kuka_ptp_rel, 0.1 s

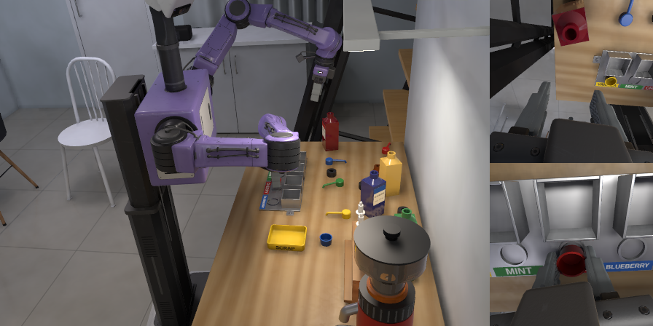R joints 90 11 74 111 -70 -90 127, 330 48 37, 0 0 -100, 0 -100 0, 35. L joints 147 32 20 90 -10 -97 33, 496 321 233, -21 6 -98, -25 -97 0, 54. Torso joints 707. Base. Camera 370 -1279 905, -9 86 -51, 99 5 -10

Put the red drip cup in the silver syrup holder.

R: PTP_REL {A1 -0.74, A2 0.35, A3 0.36, A4 -0.26, A5 0.01, A6 -0.22, A7 -0.46}
R: GRIP(32.5)
L: PTP_REL {A1 0.03, A2 -0.05, A3 0.02, A4 -0.07, A5 0.11, A6 -0.12, A7 0.03}
